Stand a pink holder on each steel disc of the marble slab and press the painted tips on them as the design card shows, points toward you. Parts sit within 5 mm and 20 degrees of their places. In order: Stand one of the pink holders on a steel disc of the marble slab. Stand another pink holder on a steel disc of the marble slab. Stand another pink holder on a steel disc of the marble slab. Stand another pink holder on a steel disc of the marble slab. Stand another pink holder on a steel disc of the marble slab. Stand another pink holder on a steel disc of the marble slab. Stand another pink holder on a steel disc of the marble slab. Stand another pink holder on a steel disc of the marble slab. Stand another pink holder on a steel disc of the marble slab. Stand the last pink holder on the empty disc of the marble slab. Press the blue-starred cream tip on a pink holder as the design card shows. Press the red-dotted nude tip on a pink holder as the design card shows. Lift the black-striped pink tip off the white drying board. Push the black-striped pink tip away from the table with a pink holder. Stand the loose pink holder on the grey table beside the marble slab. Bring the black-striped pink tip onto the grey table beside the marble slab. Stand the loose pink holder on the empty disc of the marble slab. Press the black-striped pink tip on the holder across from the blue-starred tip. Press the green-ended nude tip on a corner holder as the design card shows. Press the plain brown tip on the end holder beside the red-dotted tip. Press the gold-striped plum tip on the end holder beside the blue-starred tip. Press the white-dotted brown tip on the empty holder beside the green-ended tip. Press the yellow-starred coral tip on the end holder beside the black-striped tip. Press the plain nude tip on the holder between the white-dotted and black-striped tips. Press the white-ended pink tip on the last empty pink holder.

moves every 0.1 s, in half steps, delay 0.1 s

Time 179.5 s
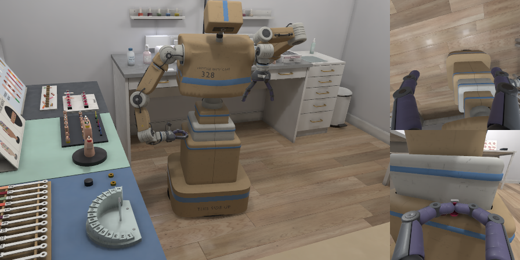C525 R499725717591505542542500409000t500491629i500507630e431665697 L584639648500600500402500483126t500575646i500426647e626564681

R499496503
R497498505
R497498505
R499498504500502500500t500501501i500496498
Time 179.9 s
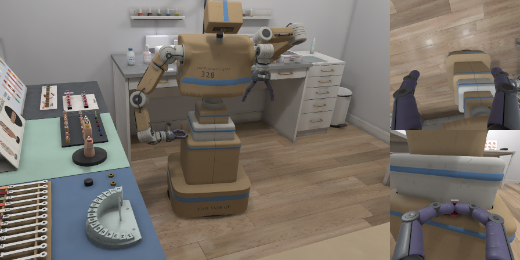C525 R498725717591505542542500409000t500491629i500507630e430665698 L584639648500600500402500483126t500575646i500426647e626564681

R497496505
R497496505
R497498505
R497498505
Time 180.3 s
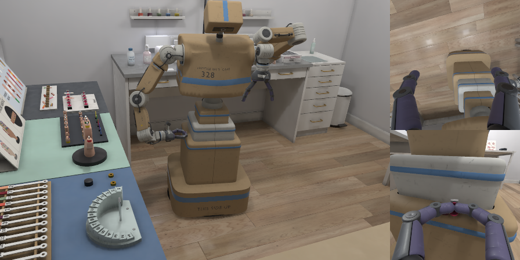C525 R498725718591505541541500409000t500491630i500506631e430665698 L584638648500600500402500483126t500575646i500426647e626564681

R497498505
R497498505498502501500
R497498505
R497498505
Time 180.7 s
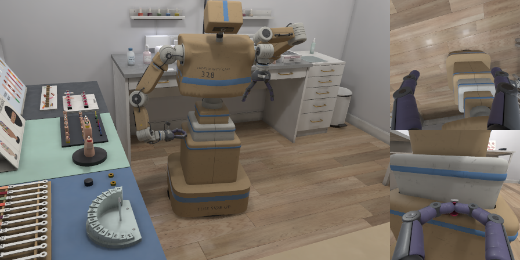C525 R497725719591505541541500409000t500491630i500506631e429665699 L584639648500600500402500483126t500575646i500426647e626564681

hold
hold
hold
hold
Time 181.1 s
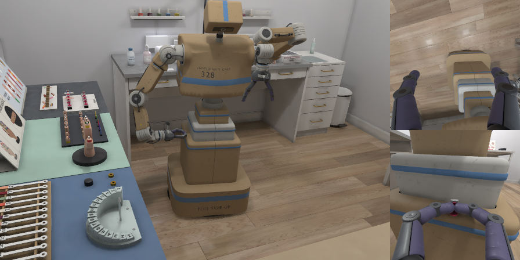C525 R497725719591505540541500409000t500491630i500506631e429665700 L584639648500600500402500483126t500575646i500426647e626564681

R501496502
hold
R501494502
R501490502
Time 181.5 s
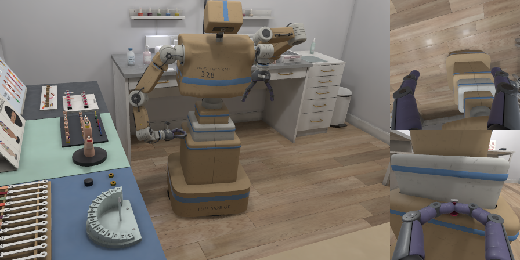C525 R497725719591505541541500409000t500491630i500506631e429665700 L584639648500600500402500483126t500575646i500426647e626564681

R501488502
R500486506500502500500
R498482513500506500500
R494482521500510500500
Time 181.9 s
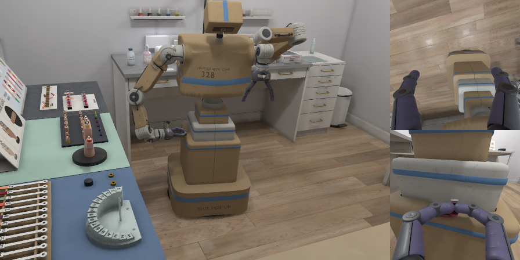C525 R497723720592505540540500408000t500491630i500506631e426664702 L584639648500600500402500483126t500575646i500426647e626564681

R493486523500510500500
R496492518500508500500
hold
hold
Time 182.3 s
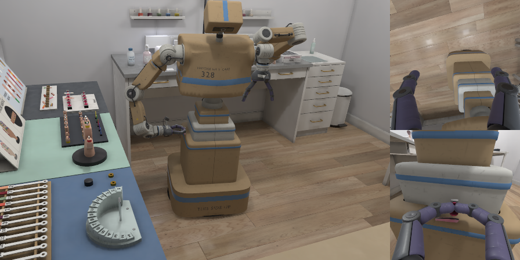C525 R495721724594506534534500406000t500491630i500506631e421661709 L584638649500600500402500483126t500575646i500426647e626564681

hold
hold
hold
R511508482500490500500
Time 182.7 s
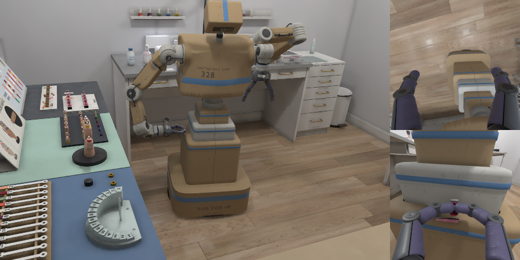C525 R495721723594505534534500406000t500491630i500506631e421661710 L584639648500600500402500483126t500575646i500426647e626564681

R519518464500482500500
R514516468500486500500
R506510487t500502498e520504466
R502506499i500497498
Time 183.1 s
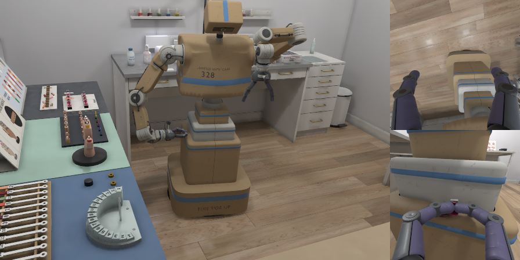C525 R498724718591505541542500409000t500491630i500506631e428664700 L585639648500600500402500483126t500575646i500426647e626564681

R501504502t500501499
hold
R501500502
R499498504
